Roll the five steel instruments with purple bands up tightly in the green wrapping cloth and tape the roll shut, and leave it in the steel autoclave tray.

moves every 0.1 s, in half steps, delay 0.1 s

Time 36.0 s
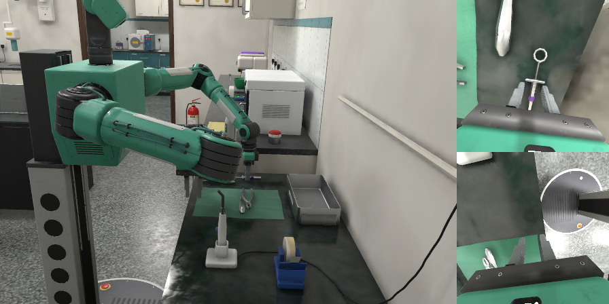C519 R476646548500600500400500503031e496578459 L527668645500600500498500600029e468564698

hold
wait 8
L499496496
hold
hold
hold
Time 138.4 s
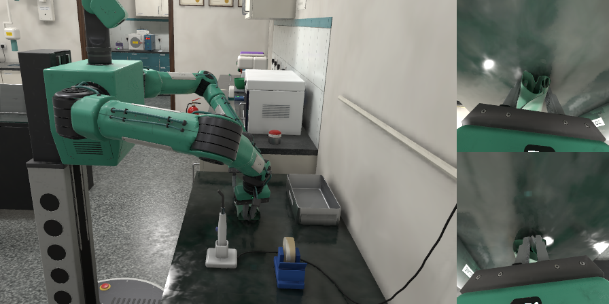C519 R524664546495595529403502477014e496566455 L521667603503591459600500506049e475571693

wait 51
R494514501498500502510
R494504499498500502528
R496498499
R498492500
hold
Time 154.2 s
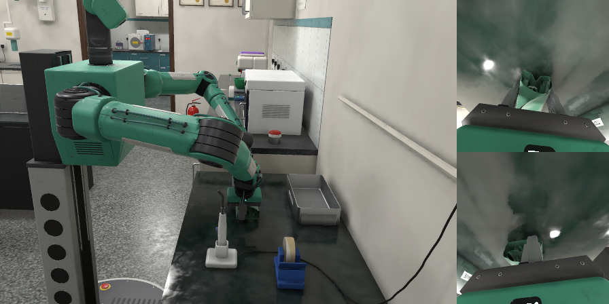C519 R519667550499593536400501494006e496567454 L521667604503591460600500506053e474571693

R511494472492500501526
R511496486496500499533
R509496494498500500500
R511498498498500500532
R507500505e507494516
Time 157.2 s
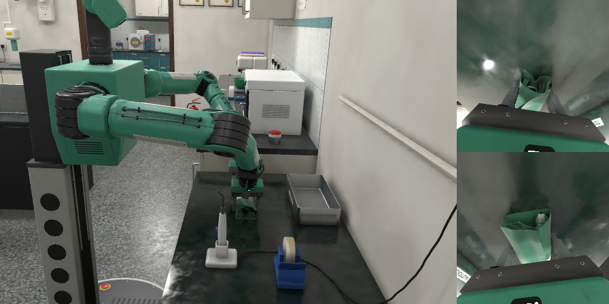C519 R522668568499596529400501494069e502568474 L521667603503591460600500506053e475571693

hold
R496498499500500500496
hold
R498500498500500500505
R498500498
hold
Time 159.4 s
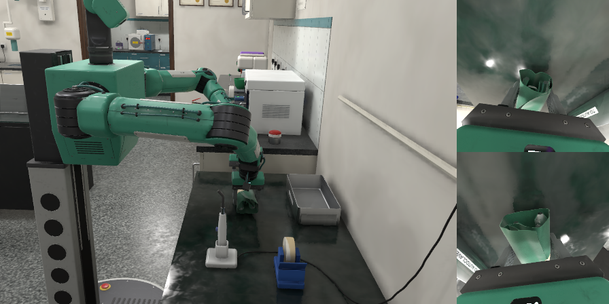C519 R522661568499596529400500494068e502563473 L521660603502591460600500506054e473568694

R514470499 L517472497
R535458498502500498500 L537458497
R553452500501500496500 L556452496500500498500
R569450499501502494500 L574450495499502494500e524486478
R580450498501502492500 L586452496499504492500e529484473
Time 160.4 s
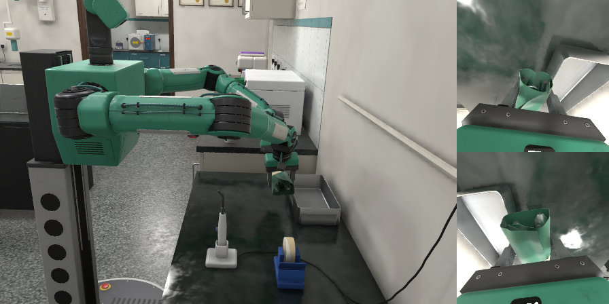C519 R556642567509595529401510499068e502558476 L556642603509591460600491501054e483563685

R598496500502502488500e507532548 L603498493500504490500
R593496501502502490500 L599500494500502490500
R587496502501502492500 L589498494499502492500
R571502501 L572504493
R549510501501500496500 L550512493501500496500
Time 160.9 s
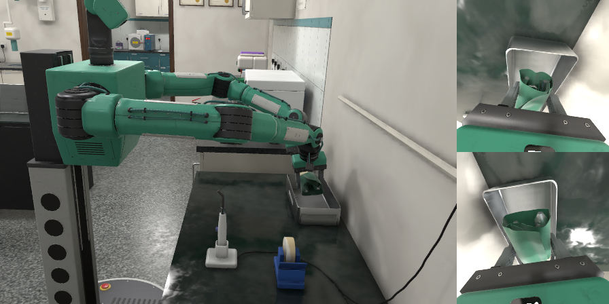C519 R581643567516594529401517502067e504565489 L582642603514590459599484498054e494568670

R526510503 L527514495
R509502504 L509504496
hold
R494496501
hold
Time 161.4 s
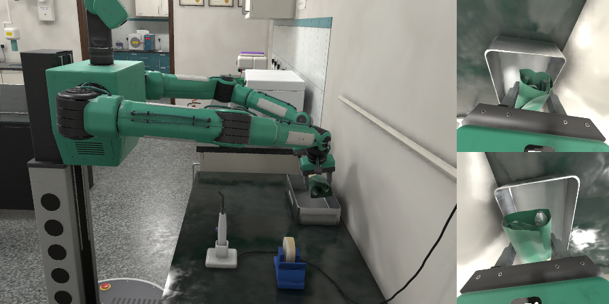C519 R587645567518594528402518502067e504570497 L588645603515590459598483498054e497572664

hold
hold
hold
R496498501 L495500495e506498487
R496514497 L496514491e507510483
R497532493 L498532487e509524475
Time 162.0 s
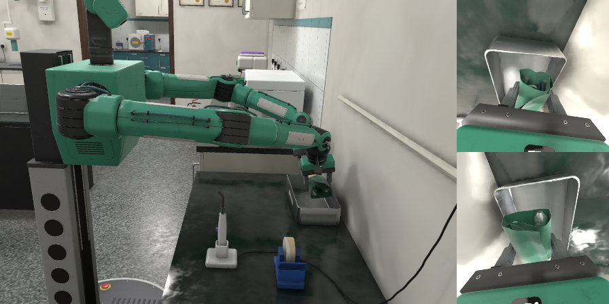C519 R587645567517594528402518502067e504570497 L588645602515590459598483498054e497571663

R497548493 L496550487
R497552495 L498554489
R494554499 L495558493
R496548501 L495550495
R496538501 L495538495
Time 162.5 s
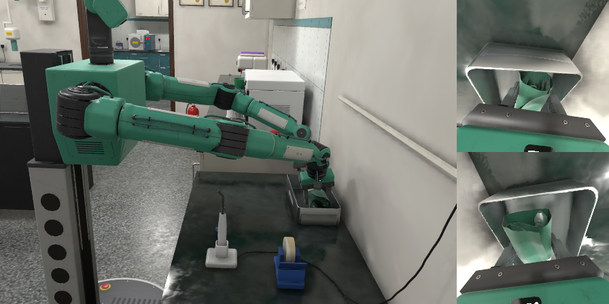C519 R587659565517594528402517502067e502578499 L588659601515590459599483498054e498579659

R496526501 L495528495
R494512501502500498500 L495514495
Re500504510
Le506500487
hold
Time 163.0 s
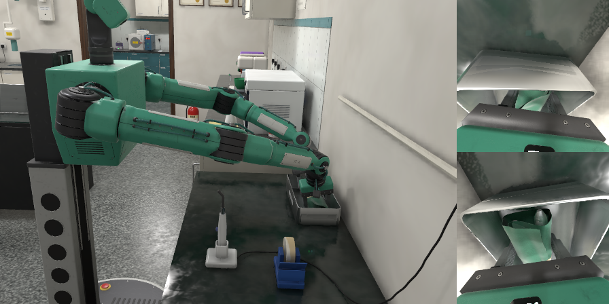C519 R587665565518594529402518502067e501583502 L588665601515590459598483498054e498583657

hold
hold
R496498501
R496500501 L495502495
R494502501 L495504495
R494496497500500500500 L496496497
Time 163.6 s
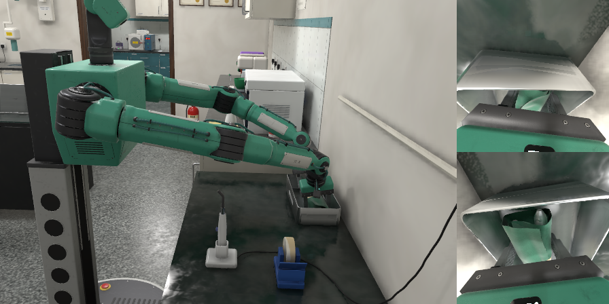C519 R587665565518594529402518502067e501583503 L588665601515590459598483498054e499582657

R494494499
R496494499
hold
hold
hold
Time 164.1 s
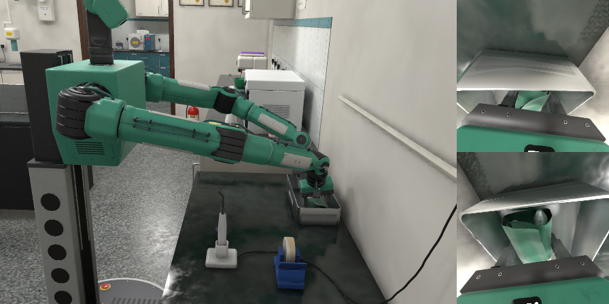C519 R587666565517594528402518502068e501583503 L588665601515590459598483498054e499582657

R494494499500498498510 L494496497500500500510
R494496501502498498504 L495498495500500500504
R496496499502498500510
R496496497500500500500 L496500499500500500506
hold
L496500499
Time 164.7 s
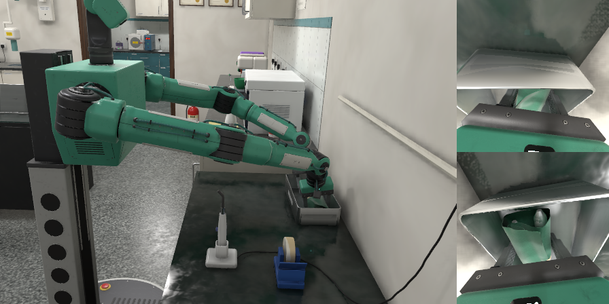C519 R587666566517594529402518502077e501583503 L588665600515590459599483498062e499582657

R496498497500500500508 L498500500500500500509
hold
R496498497500500500505 L496500499500500498506
R496496497
R494494497 L496498499
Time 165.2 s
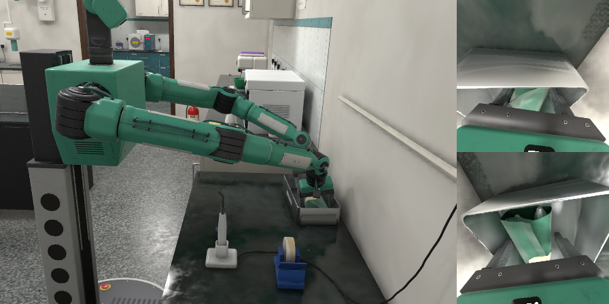C519 R587666566518594529402518502090e501583504 L588664600515590459599483498074e499582657

R492478497 L494482499502500500500
R489456496 L492458499
R480428496 L486426499
R470406497e509434449 L475402502e491444537
R453400491e506422436 L456398506e480438553
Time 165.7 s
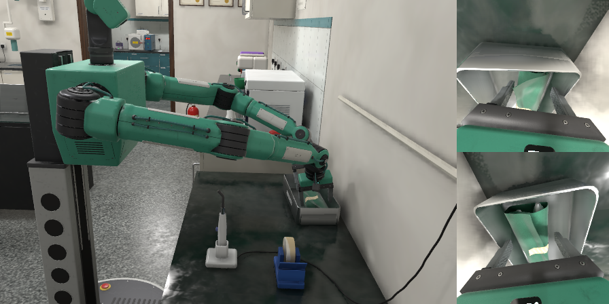C519 R585657566518594529402518502090e503577497 L587657600515590459599483498078e498577661

R430412483e502422423 L434410514e470442564
R407436475500500502500 L412434522e456452575
R393456472 L398454526e447464580
R388470469 L389466528e439476576
R388474469 L391470529e436480572
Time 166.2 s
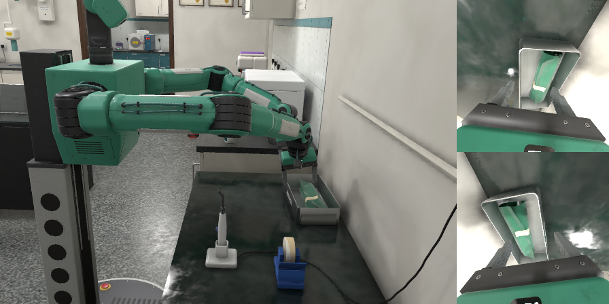C519 R567636561519594529402519502090e502555475 L568636605516590460598482498078e487562681

R401476474 L406474525498500502500e442484558
R423484478 L423480518
R452488485 L451488511
R479498494 L479496504
hold
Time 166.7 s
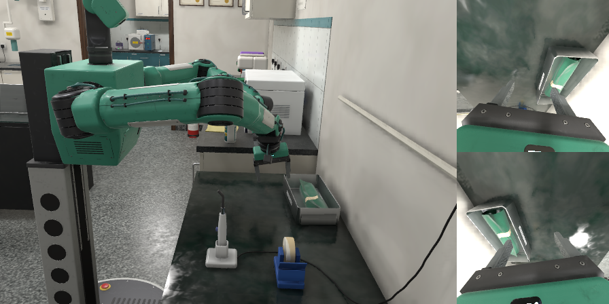C519 R544631556519594529402519502090e497545461 L546630611516590459598482499078e472558696

R498500500
hold
hold
hold
hold
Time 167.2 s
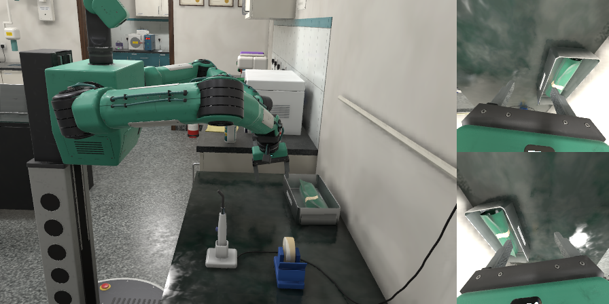C519 R544631556518594529402518501090e497545461 L546630611515590459598482499078e472558696

hold
hold
hold
hold
hold
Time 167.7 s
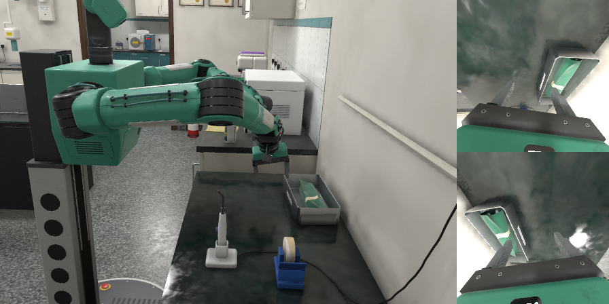C519 R544631556518594529402518501090e497545461 L546630611515590459598483499078e472558696

hold
hold
hold
hold
hold
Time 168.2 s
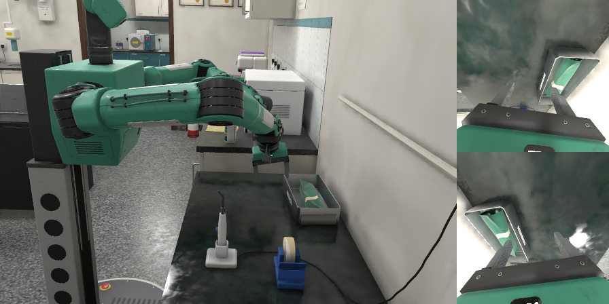C519 R544631556518594529402518501090e497545461 L546630611515590459598483499078e472558696

done
